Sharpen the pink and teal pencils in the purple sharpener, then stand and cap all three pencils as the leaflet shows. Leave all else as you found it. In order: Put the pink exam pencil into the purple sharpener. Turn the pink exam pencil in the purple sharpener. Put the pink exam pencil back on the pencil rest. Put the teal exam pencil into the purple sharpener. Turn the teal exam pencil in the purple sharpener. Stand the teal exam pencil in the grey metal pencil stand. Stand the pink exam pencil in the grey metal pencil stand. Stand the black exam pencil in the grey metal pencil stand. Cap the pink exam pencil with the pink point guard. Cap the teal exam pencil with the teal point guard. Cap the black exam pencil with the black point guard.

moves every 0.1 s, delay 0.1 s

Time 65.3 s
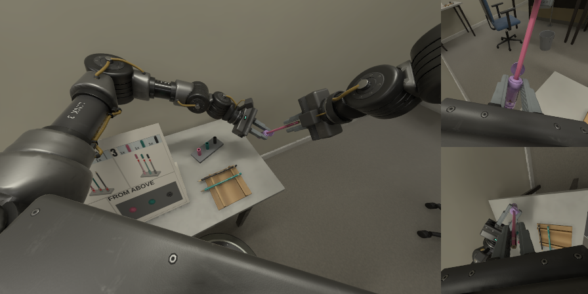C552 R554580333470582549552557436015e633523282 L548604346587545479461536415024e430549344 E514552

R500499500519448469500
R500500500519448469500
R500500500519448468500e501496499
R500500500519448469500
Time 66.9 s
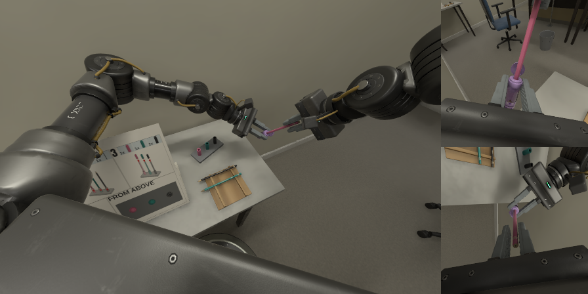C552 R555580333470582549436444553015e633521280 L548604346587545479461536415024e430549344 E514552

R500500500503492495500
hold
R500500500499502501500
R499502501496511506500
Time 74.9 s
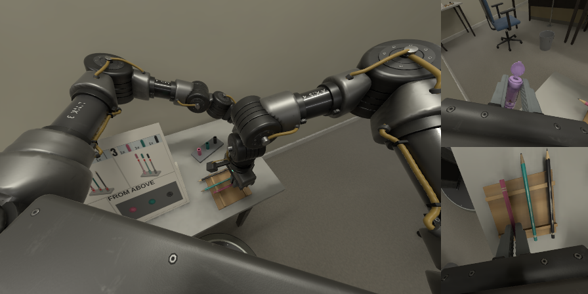C552 R515626304497600500456499590005e575533312 L548604346587545479461536415024e430549344 E514552

R500519499
R500512500500500500500
R499507500
hold
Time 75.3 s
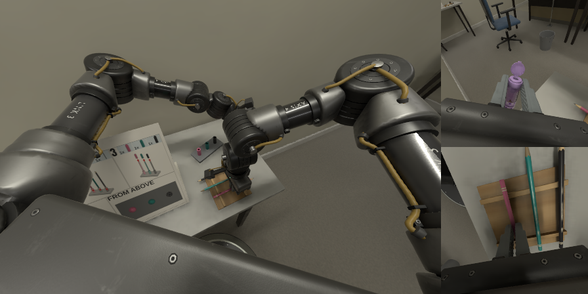C552 R514632304499600500455500589005e570539313 L548604346587545479461536415024e430549344 E514552

hold
hold
R500500500500500500500
hold
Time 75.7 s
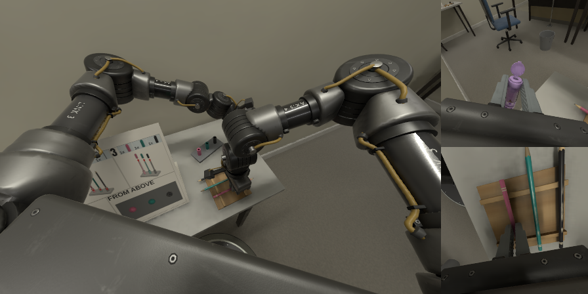C552 R514632304500600500455500589005e569539313 L548604346587545479461536415024e430549344 E514552

hold
hold
hold
hold
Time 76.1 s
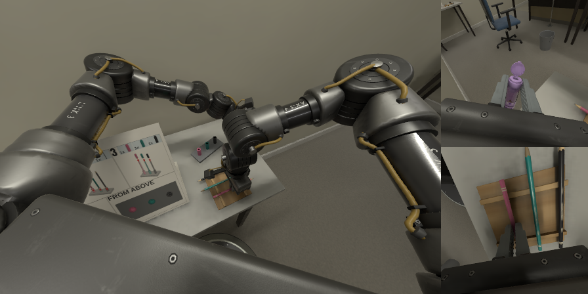C552 R515632304500600500455500589005e569538313 L548604346587545479461536415024e430549344 E514552

hold
hold
R500500500500500500514
hold
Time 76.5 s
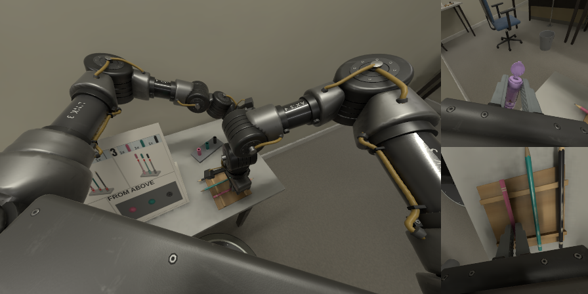C552 R515632304500600500455500589005e569538313 L548604346587545479461536415024e430549344 E514552

hold
hold
hold
hold
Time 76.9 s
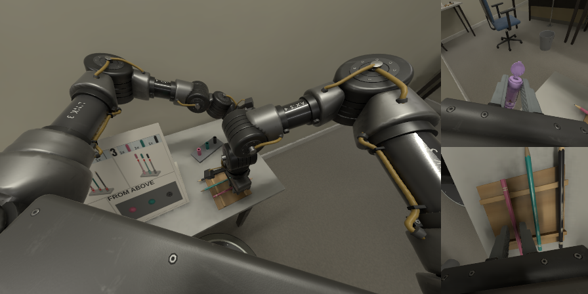C552 R515632304500600500455500589019e569538313 L548604346587545479461536415024e430549344 E514552

hold
R500498499
R500494499499500501504
R499487500499500502500
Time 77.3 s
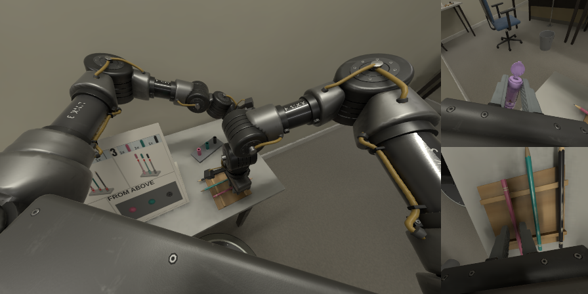C552 R514632304500600500455500589019e569538313 L548604346587545479461536415024e430549344 E514552

R496480502498500504500
R490477506495500510500
R484477510492501516500
R481484513490501521500
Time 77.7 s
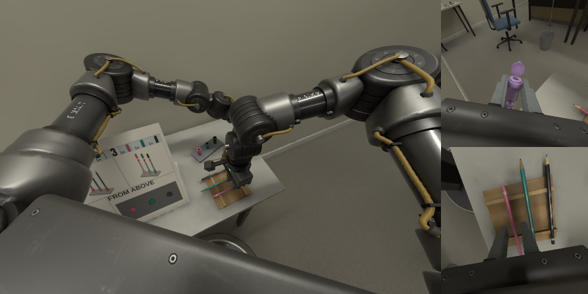C552 R512624306490599495455500589023e574535312 L548604346587545479461536415024e430549344 E514552

R480491514489500522500
R484498511491500518500
R490501507495500512500
hold
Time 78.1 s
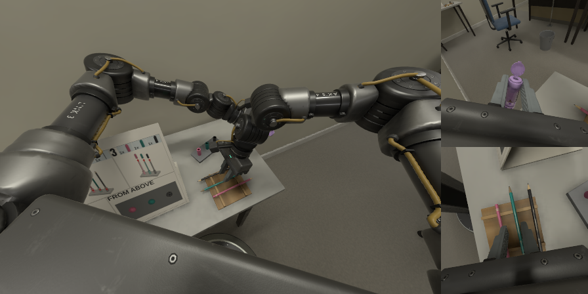C552 R505621310465592482456501590023e587543311 L548604346587545479461536415024e430549344 E514552

hold
R499500500
hold
hold
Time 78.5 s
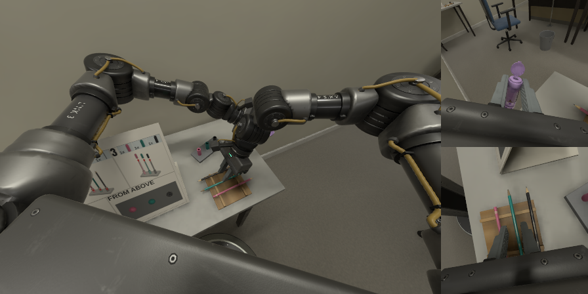C552 R504621311463591482456500590023e589545311 L548604346587545479461536415024e430549344 E514552

R500504499499500500500
R500510498
R499517498
R499522498500500501500
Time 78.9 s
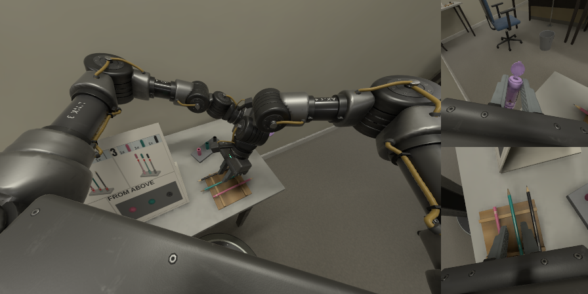C552 R504624310463591481456501590023e589546311 L548604346587545479461536415024e430549344 E514552

R499523499
R500520499
R500513500
R500508499
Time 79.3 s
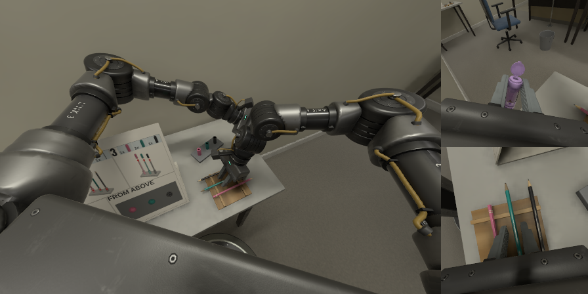C552 R504632310462590481456501590023e589553311 L548604346587545479461536415024e430549344 E514552

R500504500
hold
hold
hold
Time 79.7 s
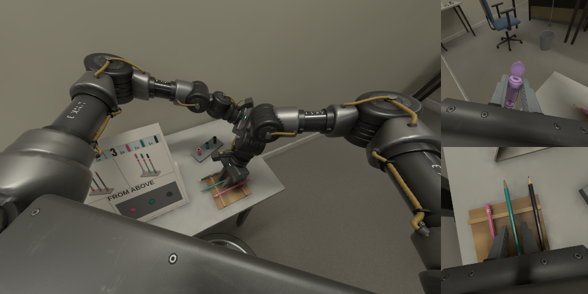C552 R504634310462590481456500590023e588554311 L548604346587545479461536415024e430549344 E514552

R500499499500500500476
hold
hold
R500500500
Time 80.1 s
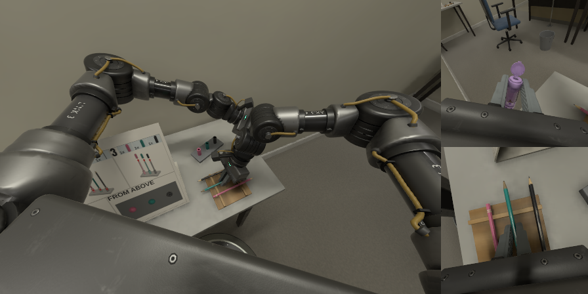C552 R504634310462590481456500590007e589554311 L548604346587545479461536415024e430549344 E514552

hold
hold
hold
hold
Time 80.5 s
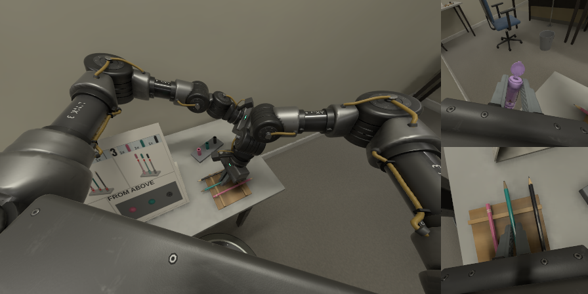C552 R504634310462590481456500590006e588554311 L548604346587545479461536415024e430549344 E514552

R500496500
R500491500500501500500
R500483499499503500500
R501476498498507501500
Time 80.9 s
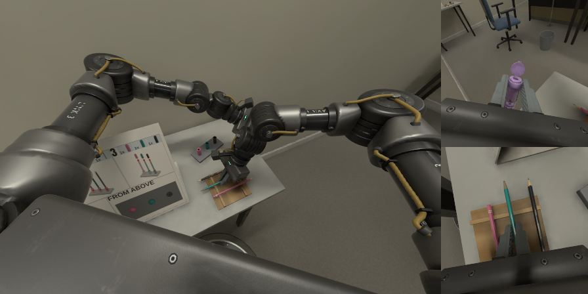C552 R504631310462590481456500590006e589553311 L548604346587545479461536415024e430549344 E514552

R503467496495515503500
R506460493492524505500
R510456491488532507500
R514454489485537509500
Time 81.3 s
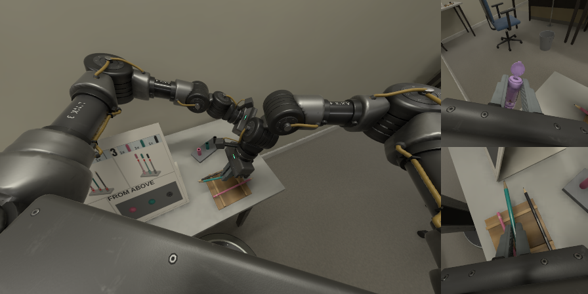C552 R505618308454587485479506598006e596549309 L548604346587545479461536415024e430549344 E514552

R517456489482538510500e551496477
R519459490481537511500
R520462492479536512500
R522464494477535513500
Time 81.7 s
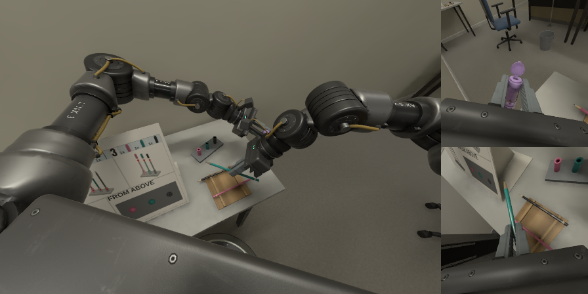C552 R512601304436577494528530591006e615547301 L548604346587545479461536415024e430549344 E514552

R523467497475534514500
R524469500474533515500
R525472502473530516500
R526473504472529517500
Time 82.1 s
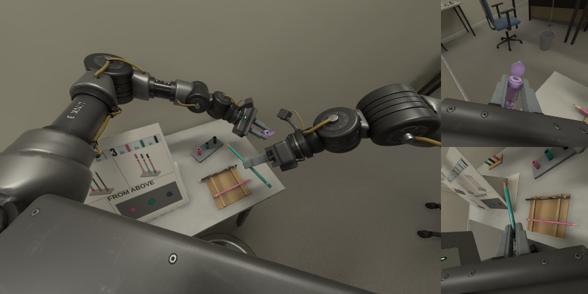C552 R521588303422563503554564555006e633550287 L548604346587545479461536415024e430549344 E514552

R527475507471527518500e534511457
R528477509470525519500
R528479513469524520500
R528481515468522521500
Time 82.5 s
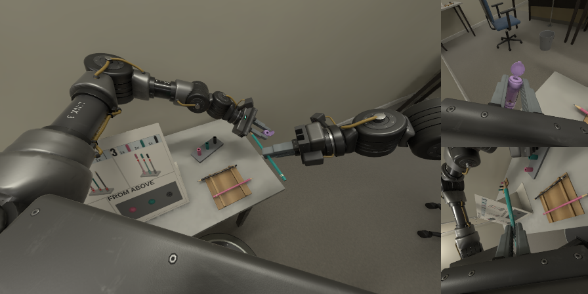C552 R532578306412545512546589504006e647555270 L548604346587545479461536415024e430549344 E514552

R529483518467520522500
R529486521467518522500
R528489524467516523500
R527492527467514524500e505515481
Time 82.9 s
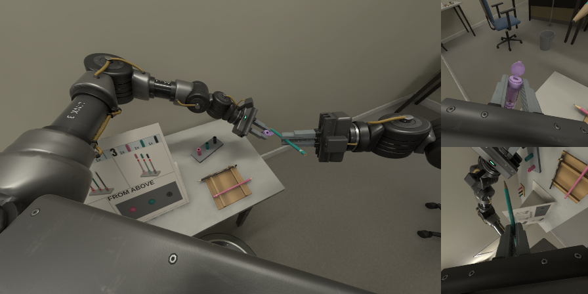C552 R544571314406526521513588454006e654561256 L548604346587545479461536415024e430549344 E514552

R524498529467511525500
R521503531468509524500
R514510529473507521500
R506515526480505516500
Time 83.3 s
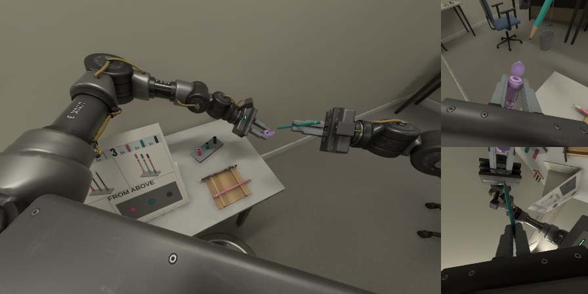C552 R553571326404506528480557420006e655569250 L548604346587545479461536415024e430549344 E514552

R499519521488503510500
R495519515
R495515510498501501500
R496510506
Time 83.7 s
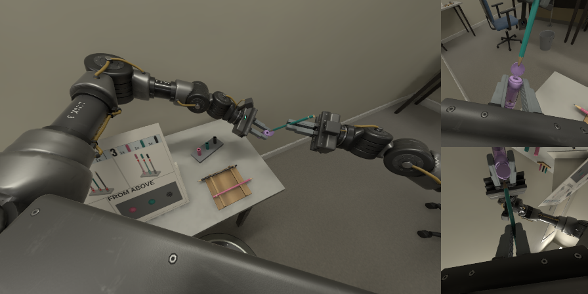C552 R553578333405498531471541414006e652577253 L548604346587545479461536415024e430549344 E514552

hold
hold
R499500500
hold
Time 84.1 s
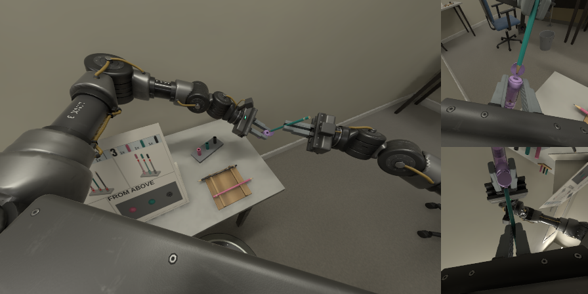C552 R552580334405499532471541414006e651578255 L548604346587545479461536415024e430549344 E514552

hold
R500501500
R500503501
R499505501
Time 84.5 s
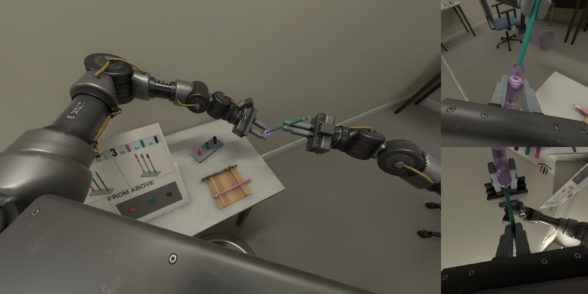C552 R552580334405499532471541414006e651578255 L548604346587545479461536415024e430549344 E514552

R499506502
R498505502
R498505503
R498505503
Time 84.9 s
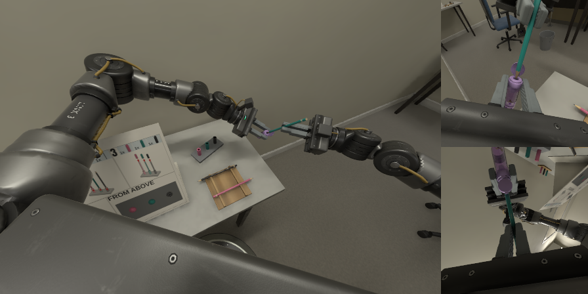C552 R551582335405498532471541414006e650580256 L548604346587545479461536415024e430549344 E514552

R498505503501499500500
R498505502501497499500
R499505502502495498500
R500504502503493496500
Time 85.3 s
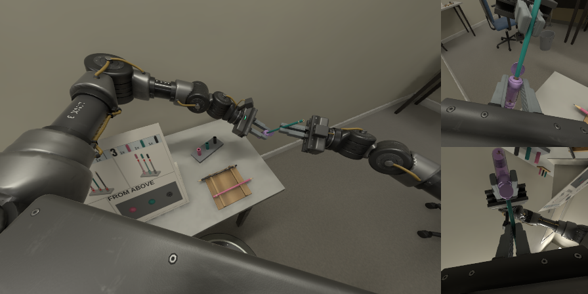C552 R551585336404499529473542413006e649580257 L548604346587545479461536415024e430549344 E514552

R501504502503492494500
R501503501503492495500
R500502501502493496500
R498501500502495496500
